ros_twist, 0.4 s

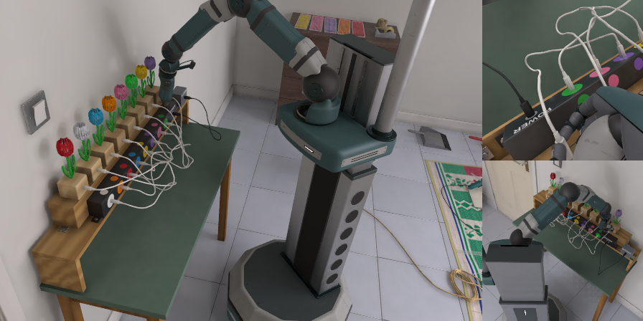R 351 -554 244, -16 -71 -68, 45 56 -70, 0, tips 18 35 106, 19 55 108, 7 45 63. Base. Camera 877 855 1040, -44 -68 -59, -86 50 7

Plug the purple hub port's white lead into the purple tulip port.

twist: {linear: {x: 0.003, y: -0.007, z: 0.000}, angular: {x: 0.04, y: 0.05, z: 0.03}}
gripper: {position: 0.000}
thumb: {thumb_x: 0.000, thumb_y: 0.000, thumb_z: 0.000}
index: {index_x: 0.000, index_y: 0.000, index_z: 0.000}
middle: {middle_x: 0.000, middle_y: 0.000, middle_z: 0.000}
cmd_vel: {linear: {x: 0.000, y: 0.000}, angular: {z: 0.000}}
